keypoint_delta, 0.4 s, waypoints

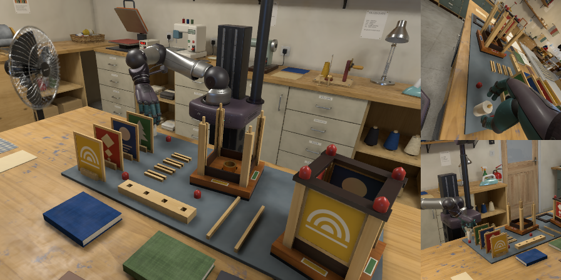R -204 416 1015, 0 100 0, 50 0 -87, 43, tips 15 18 124, 24 76 125, 6 75 125, -10 40 66, -21 39 59. Base. Camera 493, 2 44 90, 100 -5 0

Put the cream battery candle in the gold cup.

R501512499498501503503501496t500500500i500500500m500500500r500500500l501500500 B499501500
